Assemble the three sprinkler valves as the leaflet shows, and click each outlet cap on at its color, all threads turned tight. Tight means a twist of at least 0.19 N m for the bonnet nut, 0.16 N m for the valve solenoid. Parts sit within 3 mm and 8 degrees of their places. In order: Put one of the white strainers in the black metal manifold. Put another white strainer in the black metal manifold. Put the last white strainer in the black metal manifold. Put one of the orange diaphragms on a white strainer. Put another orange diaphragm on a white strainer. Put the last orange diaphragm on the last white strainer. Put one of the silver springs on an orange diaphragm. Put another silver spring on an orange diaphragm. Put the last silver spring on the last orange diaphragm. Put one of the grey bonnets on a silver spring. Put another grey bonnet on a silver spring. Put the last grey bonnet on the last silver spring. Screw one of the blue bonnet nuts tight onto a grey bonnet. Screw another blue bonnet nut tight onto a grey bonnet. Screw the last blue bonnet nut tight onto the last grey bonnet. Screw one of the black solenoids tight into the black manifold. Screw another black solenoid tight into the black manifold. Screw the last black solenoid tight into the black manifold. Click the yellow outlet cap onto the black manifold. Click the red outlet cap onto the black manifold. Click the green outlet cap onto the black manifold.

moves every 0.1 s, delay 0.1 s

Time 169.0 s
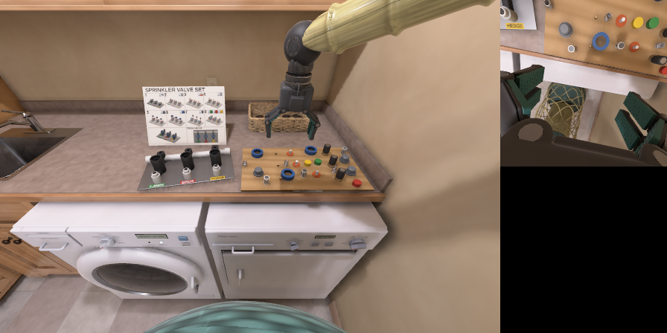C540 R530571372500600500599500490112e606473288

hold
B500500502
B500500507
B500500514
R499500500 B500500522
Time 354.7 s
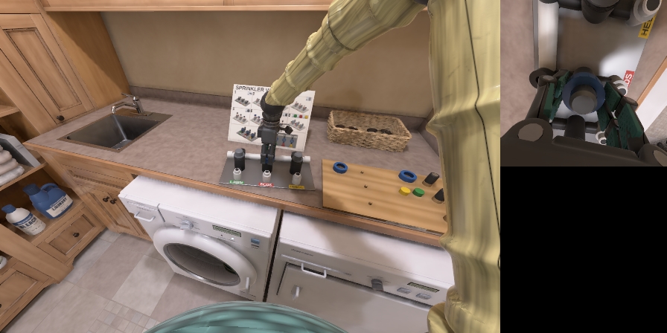C540 R520617407499600501459501409055e548483318

R500501500498549499500e461499493
R499501500499543499490
R499500500500532499490
R499500500500519500490
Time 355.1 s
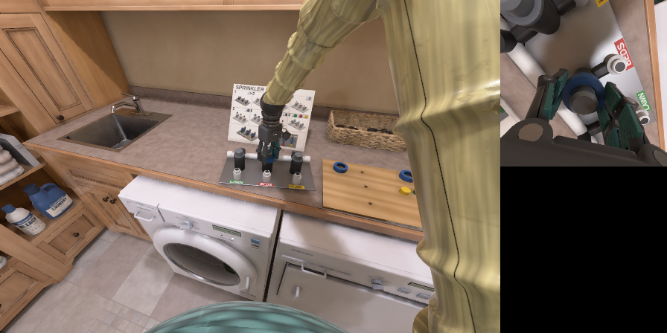C540 R520616407500600500413500451056e535482316

hold
hold
hold
hold
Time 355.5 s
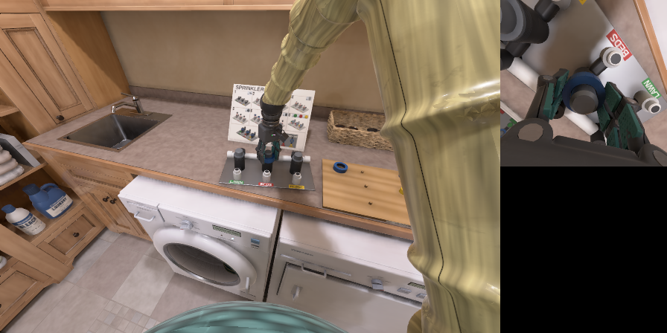C540 R520616407500600500408500460056e533482315

hold
R500500499500501500510
hold
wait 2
R500497500
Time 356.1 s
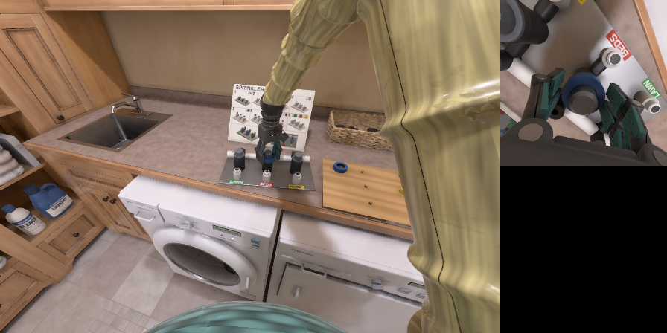C540 R520616407500600500408500461066e533482315

R499490500
R499481500e503492492
R500474500e504489489
R504472499500498500500e507488488
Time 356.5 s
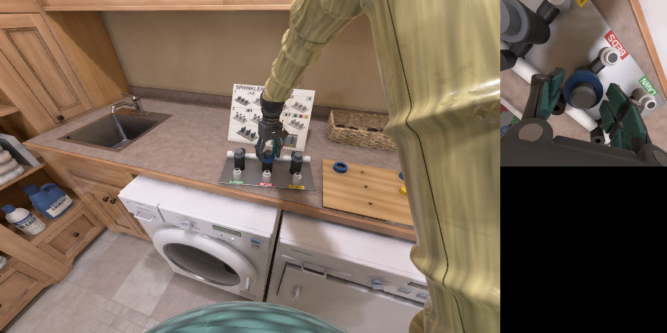C540 R520611407500600500408500461066e534479312

R513475499500493500500e516488490
R526480498500486500504e529489492
R541486496500477500500e544490494
R551491495500471500500e555493496
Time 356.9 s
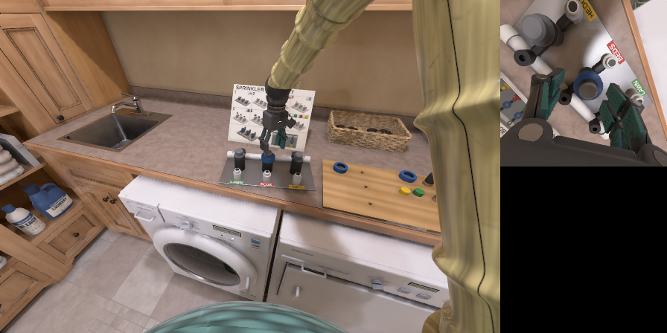C540 R526602406500600500413500451068e541476309

R555494495500469500500e560496496
R556497495500468500500
R555499495500468500500
R555500494500468500500e559505493
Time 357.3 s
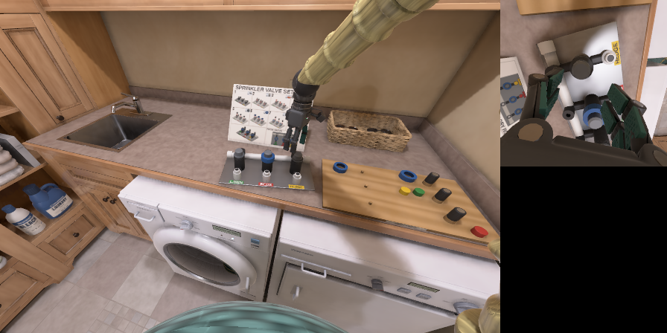C540 R551599404500600500449500414070e572474306

R556500494500468500500e560508491
R557501494500468500500e559511490
R556502494500468499500e557513489
R555502495500468499500e556515487
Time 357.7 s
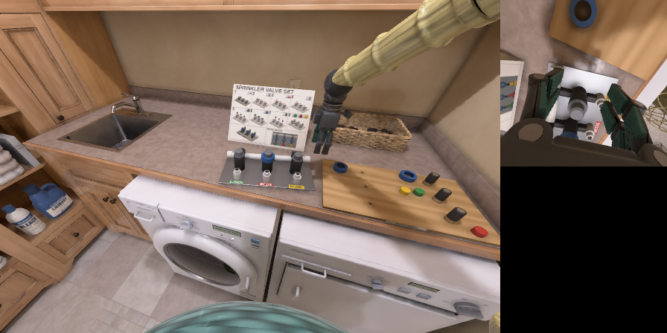C540 R576600401499600500495500400070e599478301

R555502495500468499500e553518487
R555503495500468500500e551520485
R555504495500468500500e549522485
R555505494500469499500e547524484
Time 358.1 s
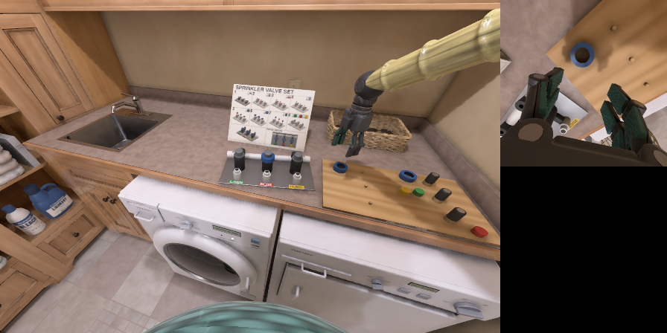C540 R600601399499600500543500410070e622487294

R555505495500469499500e545525484
R555506495500468500500e542526484
R555506494500468500500e539526483
R555507494500468499500e536527483
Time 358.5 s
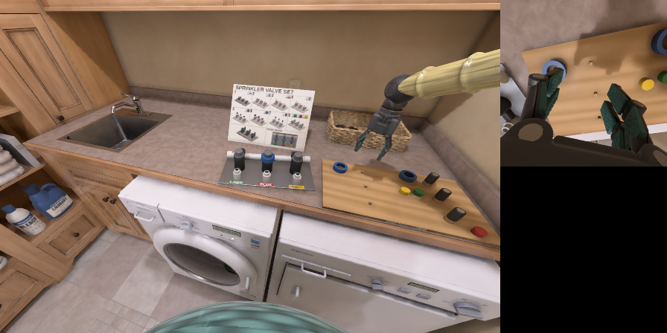C540 R621603397499600500576500435070e637496289

R554507495501468499500e533528484
R553509495500469499500e529528486
R552510495500470499500e526528487
R549510496500471500500
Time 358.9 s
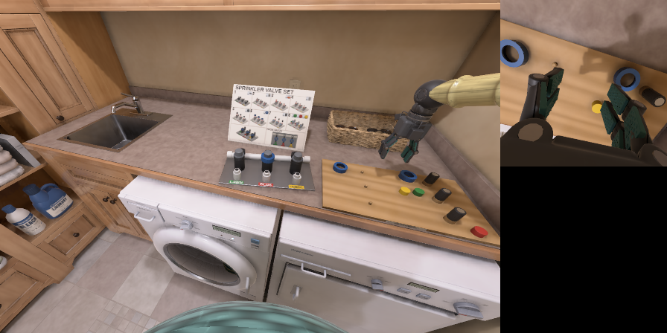C540 R645607394500600500597500477070e652508281

R542512496500475500500
R533513496500480499500
R524514497501485499500
R515513499501490499500
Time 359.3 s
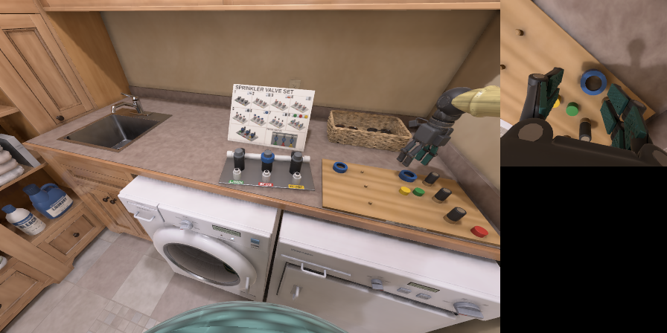C540 R664612392499600499599501515070e659518278

R507511499
R502507500500499499500
Re502504500
R499500500500500500500
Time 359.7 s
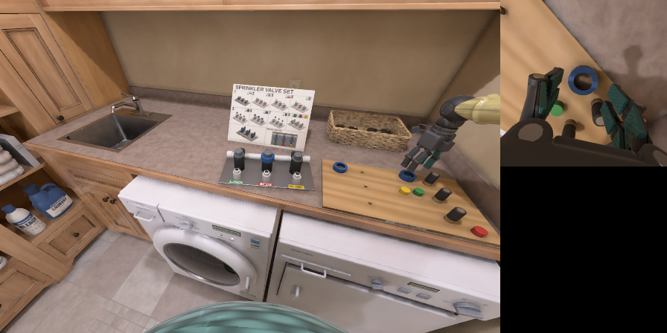C540 R669617392500600500597500524070e661521278

hold
hold
R498505500
R497511499
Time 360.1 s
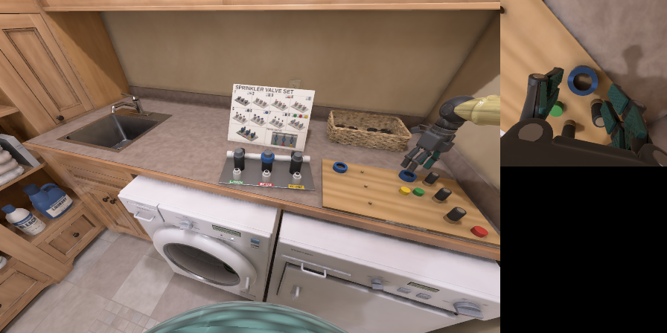C540 R669617392500600500597500524070e662522278

R498518499
R499521500
R499521500
R499518500
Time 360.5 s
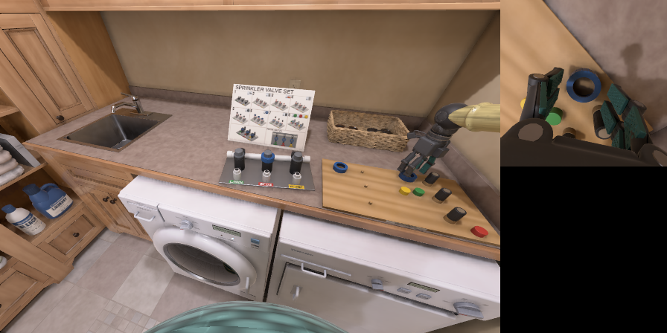C540 R668625392500600500597500524070e662524280

R499512499
R499507499
hold
R499500500
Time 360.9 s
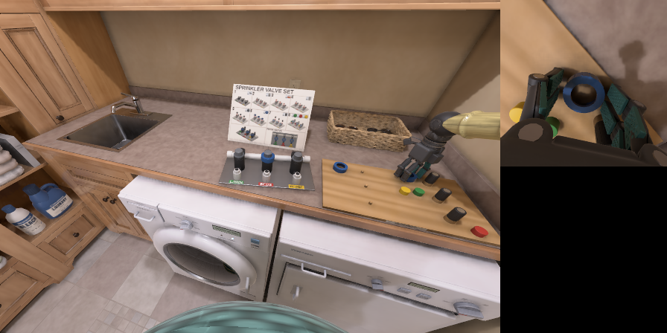C540 R668631392500600500597500524070e662526281

R499499500500500500460
R499499500500500500460
R499499500500500500460
R499500500500500500460
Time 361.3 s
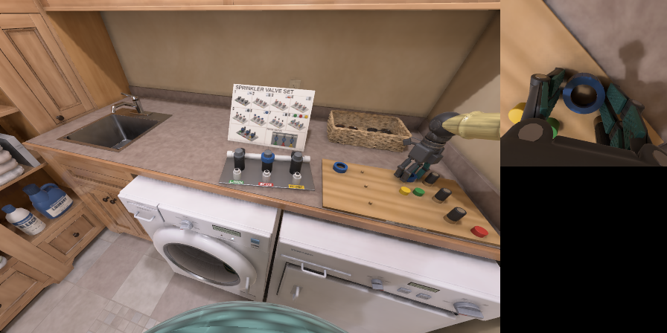C540 R668631392500600500597500524058e662526281

R499500500500500500490
R500500499500500500490
R500500499500500500490
hold
R499500500
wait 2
R499492500e502500497
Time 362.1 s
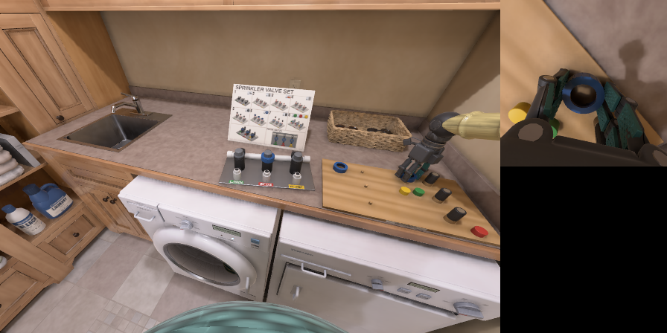C540 R668631392500600500597500524055e662526281

R499485500e502498495
R499482500
R498483500
R493485501500497500500
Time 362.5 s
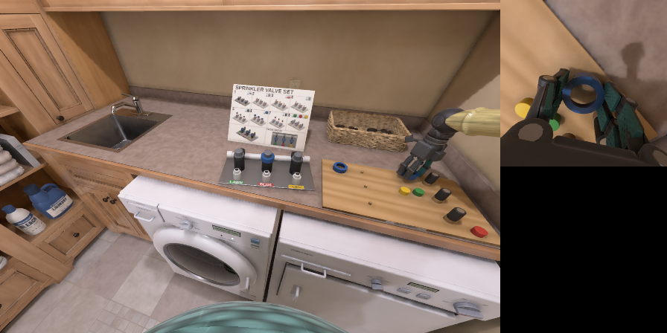C540 R668626392500600500597500524055e662525280

R486488501500493500500
R474489502500488500500
R463488503500483500500e495493503
R453487504500478500500e493492505
